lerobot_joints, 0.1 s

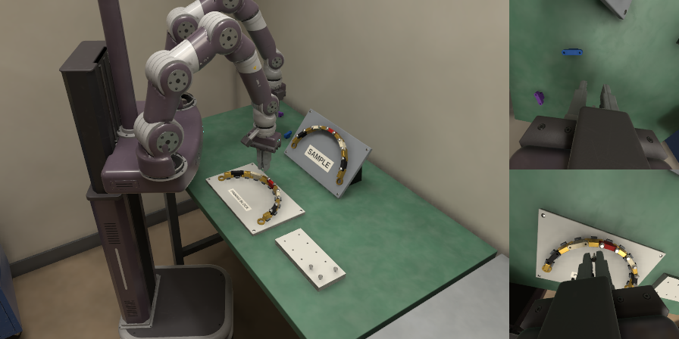R joints -32 17 34 105 -2 25 -26, 348 -16 937, 0 -2 -100, 86 -51 1, 10. L joints 16 15 34 102 -1 29 -68, 392 287 954, 0 0 -100, -80 -60 0, 26. Torso joints 745. Base. Camera 268 -1169 1753, 3 81 -59, 100 -4 1
{"right_j1.pos": -31.5, "right_j2.pos": 17.1, "right_j3.pos": 33.8, "right_j4.pos": 104.7, "right_j5.pos": -2.2, "right_j6.pos": 24.7, "right_j7.pos": -26.1, "right_grip.pos": 10, "left_j1.pos": 16.1, "left_j2.pos": 15.4, "left_j3.pos": 33.6, "left_j4.pos": 102.1, "left_j5.pos": -0.6, "left_j6.pos": 29.0, "left_j7.pos": -68.5, "left_grip.pos": 28, "t1.pos": 744.6, "forward.pos": 0.0, "left.pos": 0.0, "turn_left.pos": 0.0}

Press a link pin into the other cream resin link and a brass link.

{"right_j1.pos": -34.2, "right_j2.pos": 19.2, "right_j3.pos": 34.5, "right_j4.pos": 103.4, "right_j5.pos": -0.5, "right_j6.pos": 23.1, "right_j7.pos": -25.0, "right_grip.pos": 0, "left_j1.pos": 16.1, "left_j2.pos": 15.4, "left_j3.pos": 33.6, "left_j4.pos": 102.1, "left_j5.pos": -0.5, "left_j6.pos": 29.0, "left_j7.pos": -68.5, "left_grip.pos": 28, "t1.pos": 744.7, "forward.pos": 0.0, "left.pos": 0.1, "turn_left.pos": 0.0}
